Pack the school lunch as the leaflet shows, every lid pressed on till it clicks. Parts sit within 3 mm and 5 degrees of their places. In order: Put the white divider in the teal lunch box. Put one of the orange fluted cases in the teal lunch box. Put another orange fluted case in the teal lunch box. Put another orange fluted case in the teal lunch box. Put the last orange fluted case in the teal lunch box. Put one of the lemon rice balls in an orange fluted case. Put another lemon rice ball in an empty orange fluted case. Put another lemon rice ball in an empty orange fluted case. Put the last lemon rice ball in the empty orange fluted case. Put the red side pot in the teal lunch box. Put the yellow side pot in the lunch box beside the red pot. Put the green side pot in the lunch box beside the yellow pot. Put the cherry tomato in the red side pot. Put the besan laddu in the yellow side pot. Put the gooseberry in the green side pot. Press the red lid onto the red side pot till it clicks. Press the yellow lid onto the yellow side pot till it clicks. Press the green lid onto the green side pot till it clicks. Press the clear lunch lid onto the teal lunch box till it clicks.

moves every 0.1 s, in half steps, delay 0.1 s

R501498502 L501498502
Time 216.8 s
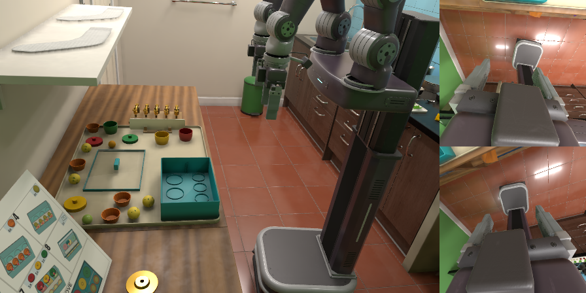C530 R546599550501600500497500600094e579485570 L547596474501600500498500600094e585482487

B500500502
B502499507
L504498501 B504497515
B505495523
R501500502 B507494531
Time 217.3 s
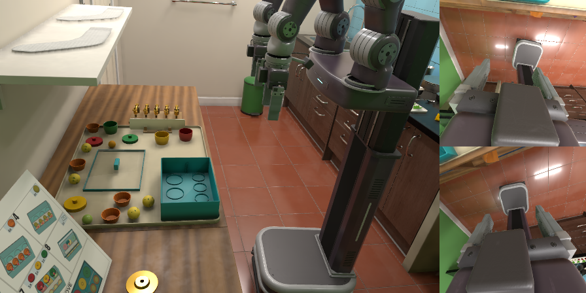C530 R545599548501600501494499600094e578485569 L548596473501600501495499600094e585482486

B509494537
B510493544
B511491551
B513490558
B515489564
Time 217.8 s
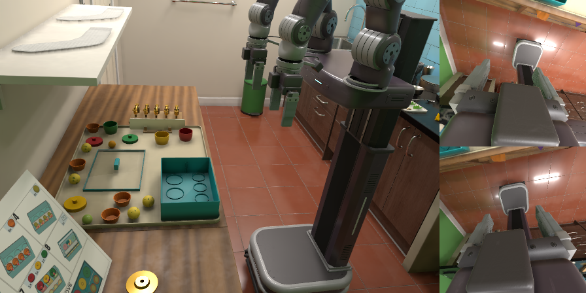C530 R540599538501600501479499598094e570485565 L555596464501600501479499598094e590482484

B516488569
B517488573
B518487576
B519487581
B520486583
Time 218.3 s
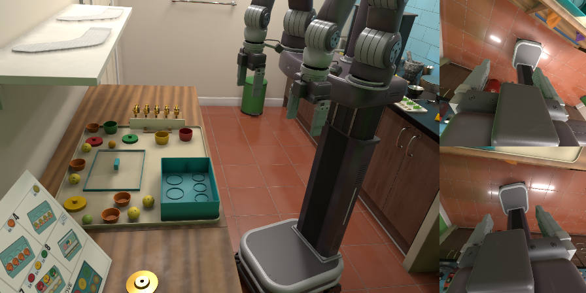C530 R535599518501600501452499588094e556485551 L571596451501600501452499588094e599482480

B520486585
B520485586
B521485588
B521486587
B521486588
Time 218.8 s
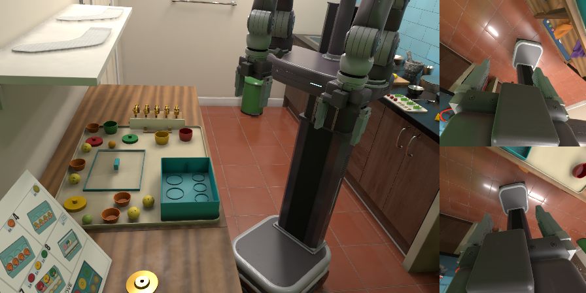C530 R537599496500600501427500568094e546485533 L591596443500600501427499569094e610482479

B520486586
B520486584
B519487580
B518487578
B517487574
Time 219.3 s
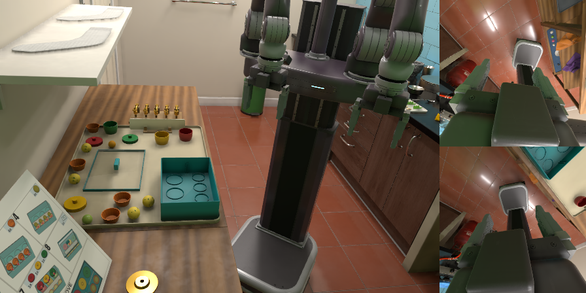C530 R545599476500600501410499544094e543485514 L613596442500600501410499544094e619482481

B516488568
B515489563
B513490558
B512491553
B511493546
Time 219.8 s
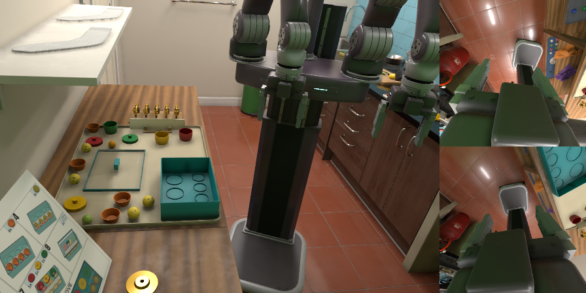C530 R555599463500600501403499522094e544485500 L628596445500600501403499523094e626482485

B509494538
B507494531
B505495524
B504497516
B502499508
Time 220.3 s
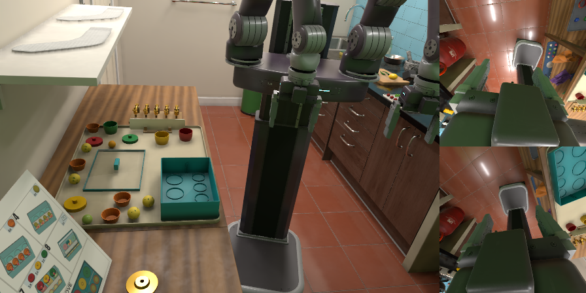C530 R560599458500600501401499512094e545485494 L635596447500600501401499513094e628482487

hold
hold
hold
hold
hold
R498502502 L498500502
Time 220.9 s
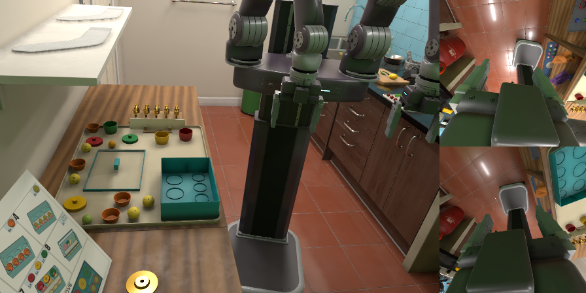C530 R561599457500600501401499511094e546485493 L636596448500600501401499512094e629482487

R500508502e500508500 L500506502e500508500
R500516504e500518502 L500516504e500518500
R500524504e500528502 L500526504e500528502
R498532502e500534502 L498532502e500536502
R498540502e500542498 L498540502e500542500
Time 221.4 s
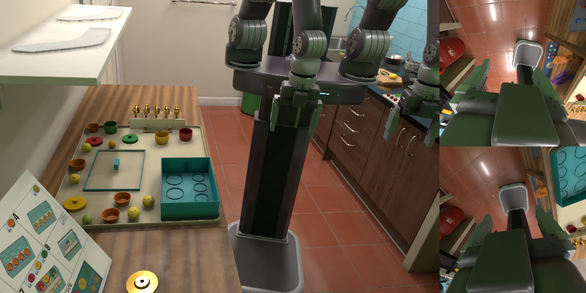C530 R561603457500600501401500511094e546490493 L636601447500600501401500512094e629488487

R498550502e502546496 L498548504e501546494
R500554502e503548492 L500552502e501548492
R500548504e502546496 L500546502e500546496
R500540504e500542502 L500540502e500542500
R498538504e500542502 L498538504e500542502
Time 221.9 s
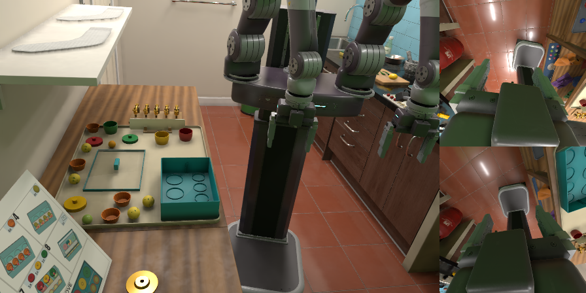C530 R561615457500600501401499511094e546500491 L636613447500600501401500512094e629498486

R498540502e500544500 L498540504e500544500
R498542502e500544498 L498542502e500544500
R500542502e500544500 L500542502e500544500
R500542502e500544500 L500542502e500544500
R500540502e500542502 L500540502e500542502
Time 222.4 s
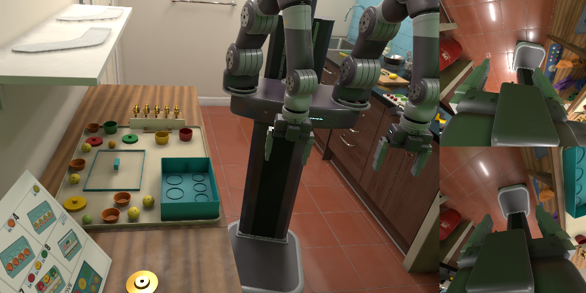C530 R561628457500600501401500511094e546513492 L636625447500600501401500512094e629511486

R498542504e500544500 L498542502e500544500
R498540502e500542500 L498540502e500542500
R498538502e500542500 L500538502e500540500
R500542502e500542500 L500540502e500542500
R500540502e500542502 L500540504e500542502
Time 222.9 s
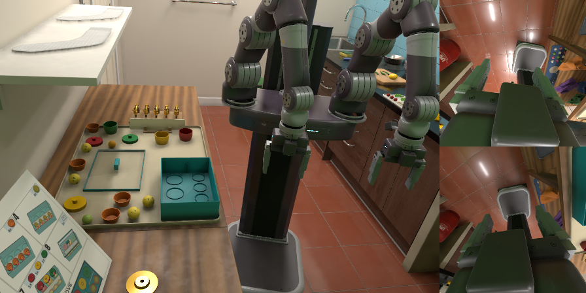C530 R560639457500600501401500511094e546525492 L636636447500600501401500512094e629522486

R500542502e500544500 L498542504e500544502
R500542502e500544500 L498540502e500544500
R498544504e500544500 L498542502e500544498
R498540502e500542500 L500540502e500544500
R500538502e500542500 L500540502e500542500
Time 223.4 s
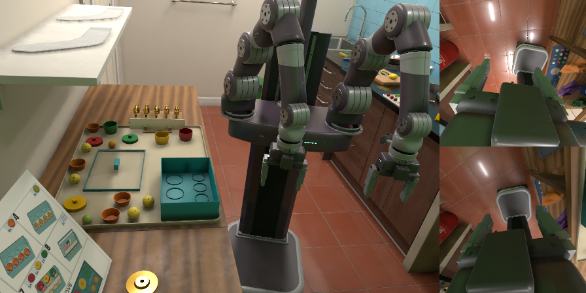C530 R561649457500600501401499511094e546534492 L635646448500600501401500512094e629531486

R500540502e500542500 L500540502e500542500
R500542502e500544500 L500540502e500542500
R498542502e500544500 L500540502e500544500
R498540502e500542500 L498540502e500544500
R498540502e500542500 L498540502e500542500
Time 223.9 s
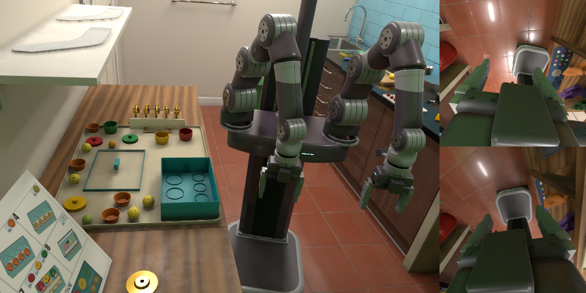C530 R561660457500600501401499511094e546545492 L636657448500600501401500512094e629543486

R500536502e500540504 L498536502e500540502
R500528502e497536508 L500528502e499538508
R500520502e497526506 L500518502e499526508
Re500514502 L500510502e500514502
hold
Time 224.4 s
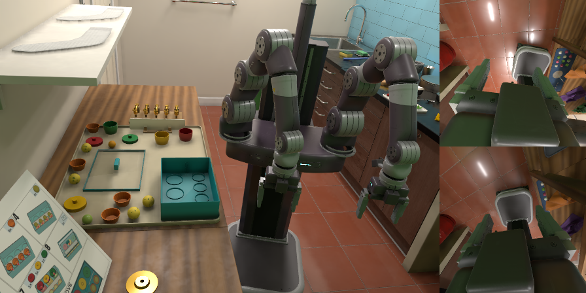C530 R560669457500600501401499511094e546554493 L636666448500600501401500512094e629552487

hold
hold
hold
E493500
E473501
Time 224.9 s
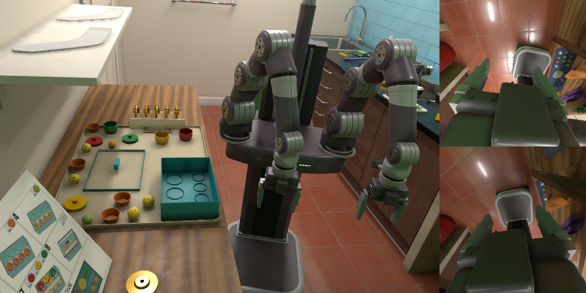C530 R561669457500600501401499511094e546555493 L636666447500600501401500512094e629553487

E442501
E408502
E378502
R498500502 E357503
E347503
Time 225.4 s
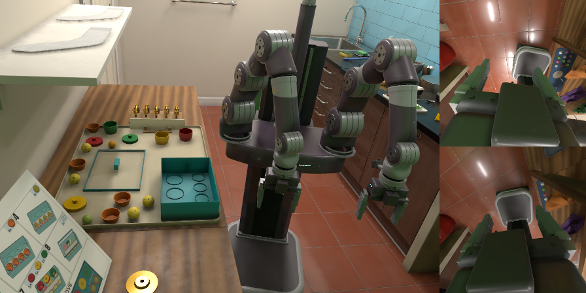C530 R561669457500600501401499511094e546555493 L636666447500600501401500512094e629553487

L499498503 E351503
E366502
E392502
E426501
hold
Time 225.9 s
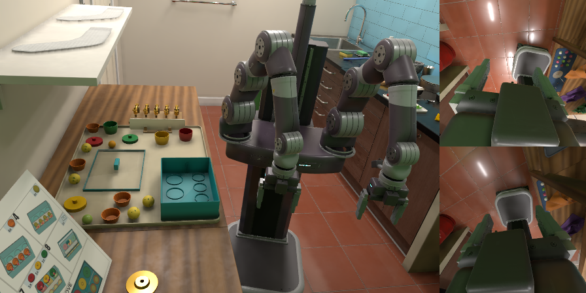C530 R560669457500600501401500511094e546555493 L636666447500600501401500512094e629553487

hold
hold
hold
hold
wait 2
R478484511500506500460
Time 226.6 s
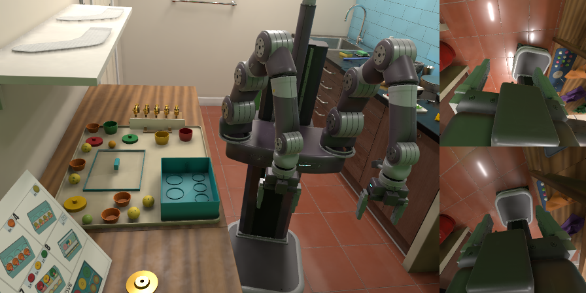C530 R560669457500600501401500511094e546555493 L636666447500600501401500512094e629553487

R453466521500512500460
R431450530500516500460
R417442534500520500500
R410436535499522502500
R409438537501522503500
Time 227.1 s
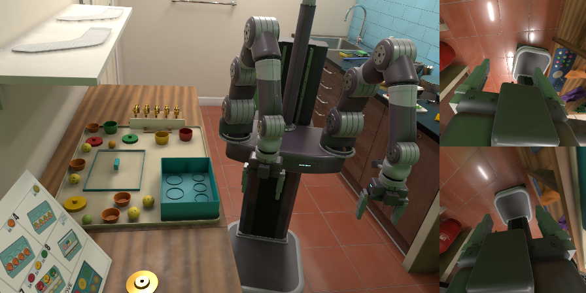C530 R546659463501600500403501524089e537548503 L635666448500600501401499512094e629553487

R406444539501522503460
R400452541501524503468
R398466542501526503500
R394480545503526504500
R391490545503526504500
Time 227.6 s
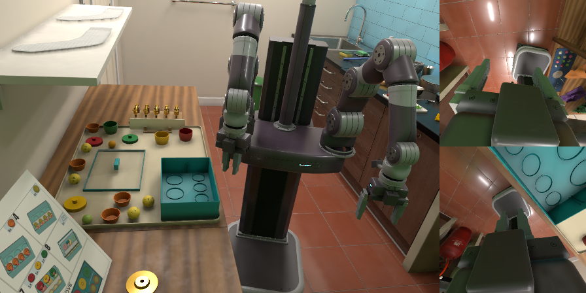C530 R518647474501600500411501546022e528542523 L635666448500600501401499512094e629553487

R391496545501526503500
R391498545501526503500
R393498546501526503500
R396498554503528504500
R405500566503528504500
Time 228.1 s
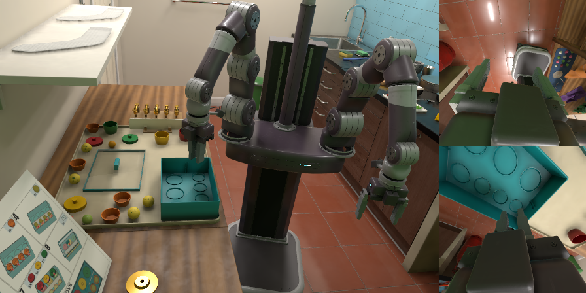C530 R494646484502600499423502564022e524542525 L635666448500600501401499512094e629553487

R421500583503526504500
R438500599501526503500
R447498608501526503500
R452498608503524504500
R454500607504526502500
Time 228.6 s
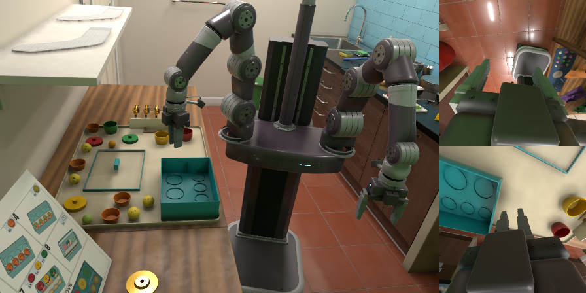C530 R476646507501600499440502580022e521542529 L635666448500600501401499512094e629553487

R454502607504528502500
R453502609504528502500
R453502609504528502500
R455502610504528502500
R456504608504526502500
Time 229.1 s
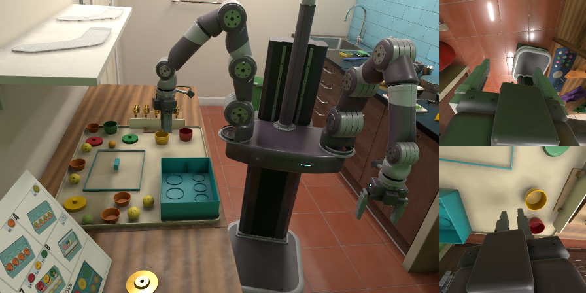C530 R465647533500600499461501592022e516543533 L635666448500600501401499512094e629553487

R458504604502524501500
R459502598503524499500
R464502583503520499500
R472502567504516502500
R483500547504512502500
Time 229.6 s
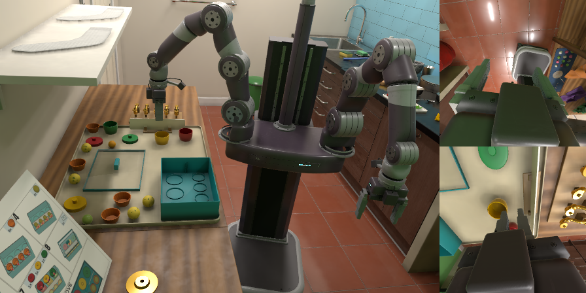C530 R454648557501600499480502598022e505546541 L635666448500600501401500512094e629553487

R489498530502508501500
R494498515502504501500
hold
hold
hold
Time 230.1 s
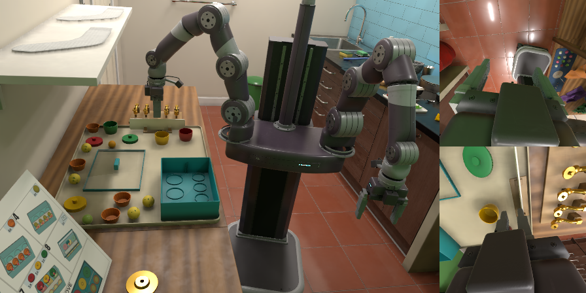C530 R452648562500600500485500599022e502547543 L635666448500600501401500512094e629553487

hold
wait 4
R498514521
R496530538
R497542532
R500546513
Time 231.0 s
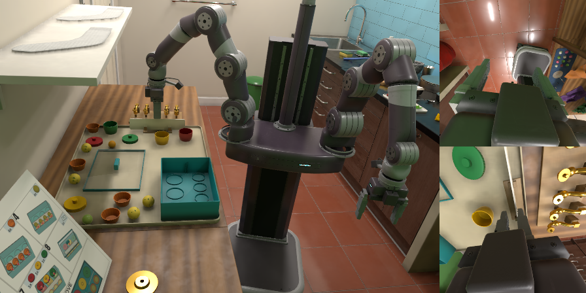C530 R451652567500600500485500599022e499549546 L635666448500600501401500512094e629553487

R501540503
R501528498
R503514499
R502504501
hold
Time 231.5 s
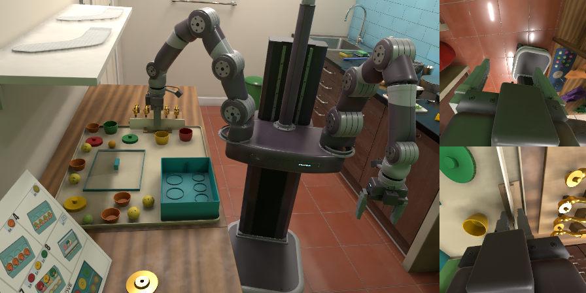C530 R451660568500600500485500599022e494552549 L635666448500600501401500512094e629553487

hold
R501498498500500500491
hold
R500498500500500500492
R502498501500500500494
R502498501500500500497
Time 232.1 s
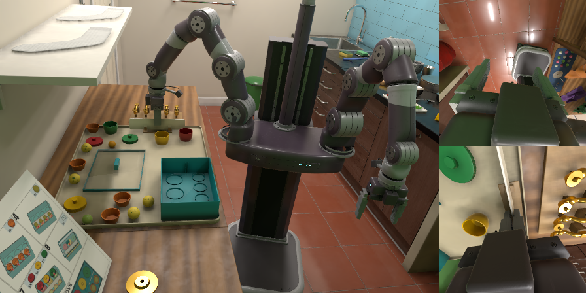C530 R451660568500600500485500599008e494552549 L635666448500600501401500512094e629553487

R502498501500500500497
hold
hold
R501494498
R501470498
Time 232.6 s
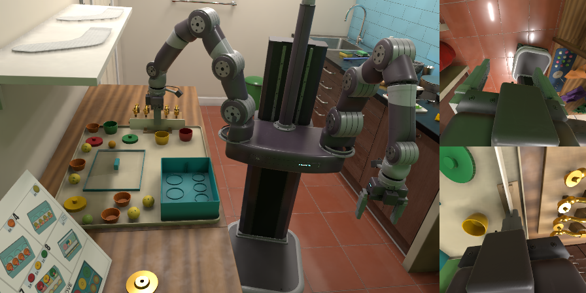C530 R451660568500600500485500599002e494552549 L635666448500600501401500512094e629553487

R502444496500498500500
R511436474500488500500
R521444450500478500500
R529460430500472500500
R533474418498466499500
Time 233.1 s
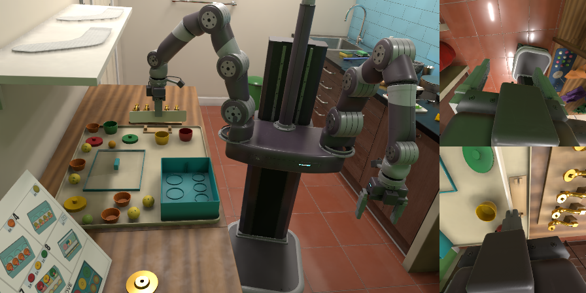C530 R454647561499600501475499597002e503547543 L635666448500600501401500512094e629553487

R536484413498462499500
R536488413498462499500
R537488411498462499500
R538486409498460499500
R539486410498460499500
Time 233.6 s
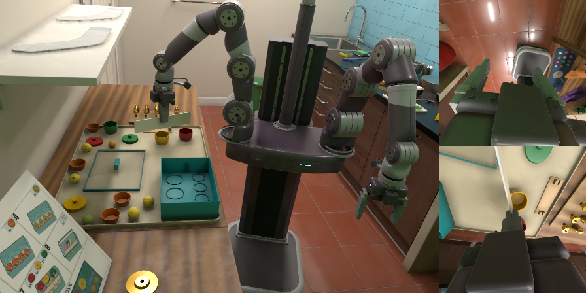C530 R463643539499600501445499583002e515543535 L635666448500600501401500512094e629553487

R540486408496460498500
R538486407496460498500
R538486407498460499500
R537488411498460499500
R537490415497462496500
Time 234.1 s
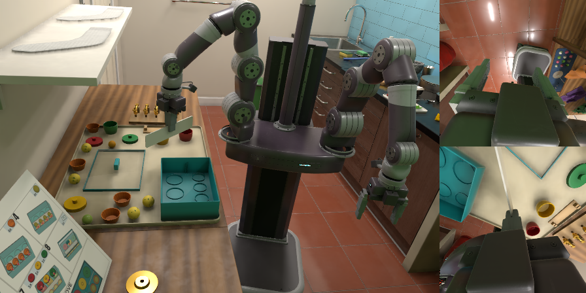C530 R473639513499600501417499556002e526542532 L635666448500600501401500512094e629553487

R537494415497462496500
R536500413498462499500
R537506411498462499500
R538508409498462499500
R539508410498462499500
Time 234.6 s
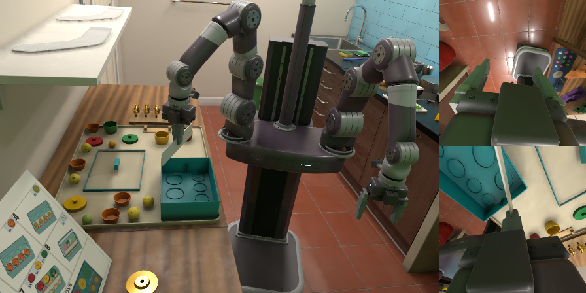C530 R481639494499600501404499529002e525542529 L635666448500600501401500512094e629553487

R539508410496460498500
R538508412496460498500
R536508417498464499500
R529506430498470499500
R524504445498476499500
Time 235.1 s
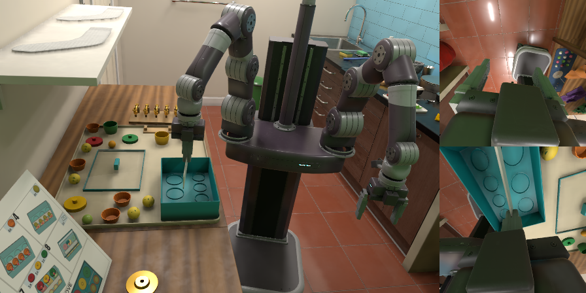C530 R491641470499600501400499494002e520544517 L635666447500600501401500512094e629553487

R517502462498482499500
R513502475498488499500
R505500489
hold
hold
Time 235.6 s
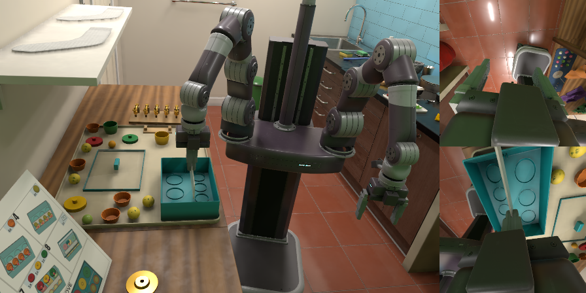C530 R494642464500600500401500484002e520545514 L635666448500600501401500512094e629553487

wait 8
R495502509
R493504514
R494504512
R497504505502498501500
R501520503
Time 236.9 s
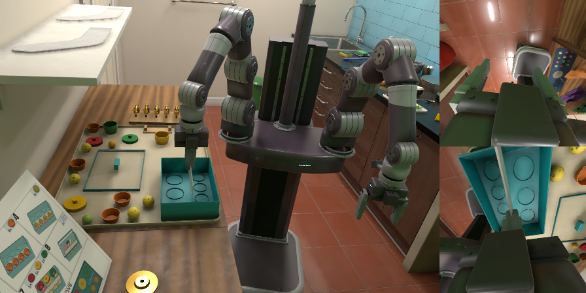C530 R493643466500600500401500485002e519545514 L635666448500600501401500512094e629553487

R501540503500500500500
R501554503
R501556503
R501548503
R501538503
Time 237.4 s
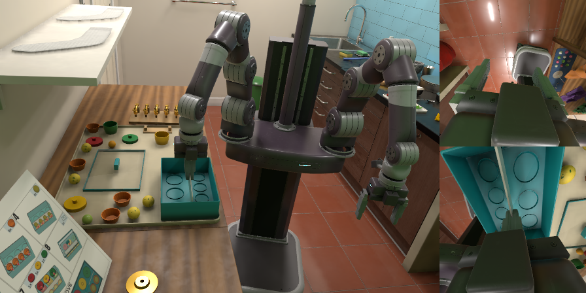C530 R493653466500600501401500484002e516547508 L635666448500600501401500512094e629553487

R499526502
R501516503
R501508503
hold
hold
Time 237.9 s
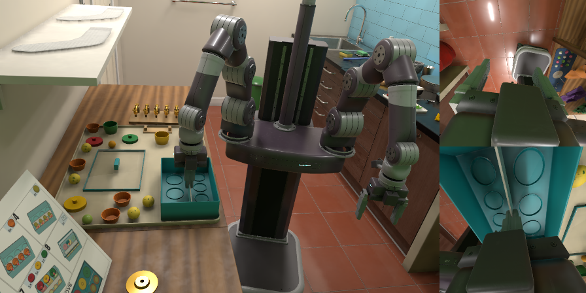C530 R493660466500600500401500484002e514550504 L635666447500600501401500512094e629553487

hold
R500498500500500500514
hold
hold
R501498503
R501482503
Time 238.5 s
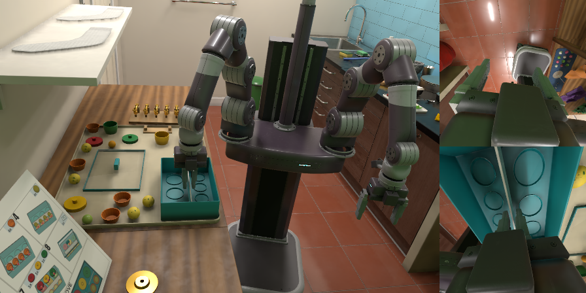C530 R493660466500600500401500484016e514550504 L635666447500600501401500512094e629553487

R501458503
R496432507
R486416513500502500500
R467426530501504503500
R441458553499508506500
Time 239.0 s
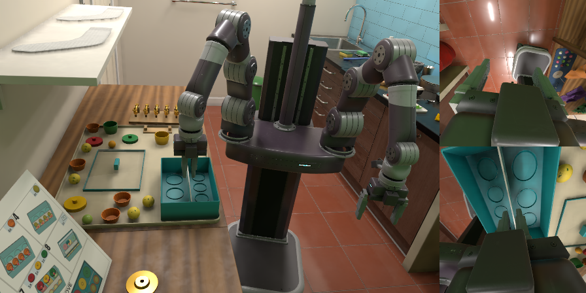C530 R492648467500600500401500485016e518546512 L635666448500600501401500512094e629553487

R423484571500512509500
R415494578500514509500
R414496580502512510500
R415496578502512510500
R415496578502512510500
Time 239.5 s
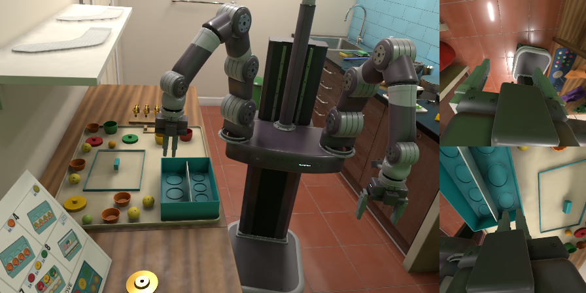C530 R473642483494600499400494494016e517544521 L635666448500600501401500512094e629553487

R414500580501512512500
R416502581501512512500
R417504579501514512500
R415506578502514510500
R415508578502514510500
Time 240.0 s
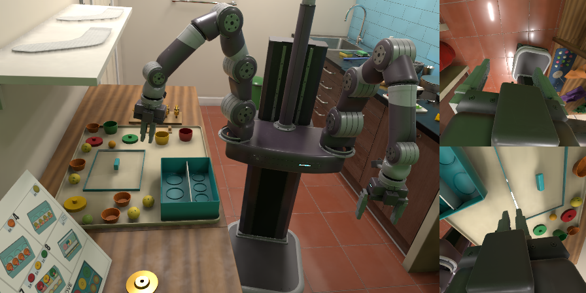C530 R450643504485599499401485506016e508545525 L635666448500600501401500512094e629553487

R416510581501512512500
R416510581501512512500
R417508579502512510500
R417508579502514510500
R417508579501514512500
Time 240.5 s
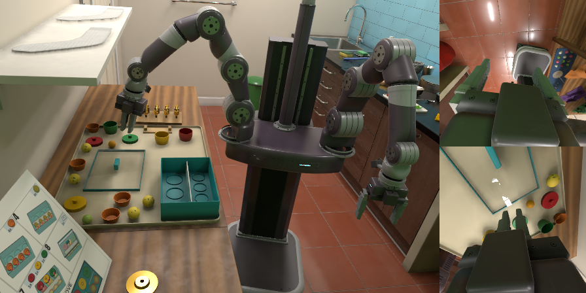C530 R430645522479598501404479516016e498549529 L635666448500600501401500512094e629553487

R419508580501512512500
R419508580501512512500
R417508579501516512500
R419514575501516512500
R426520570501512512500
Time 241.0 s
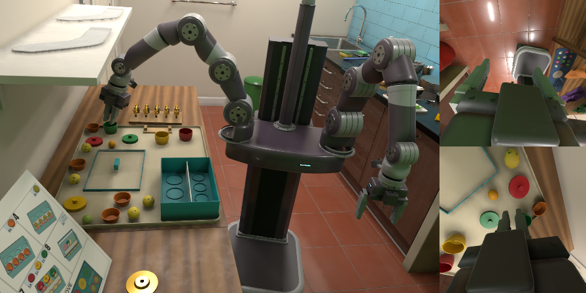C530 R408647541471596503408471527016e484557536 L635666448500600501401500512094e629553487

R437524562500508509500
R449526550501506507500
R466522536502506505500
R477516524
R486510513501502503500
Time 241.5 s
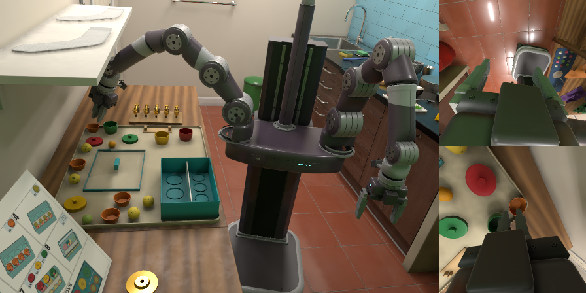C530 R392653556466594506412466534016e472568543 L635666448500600501401500512094e629553487

hold
hold
hold
R502498501
hold
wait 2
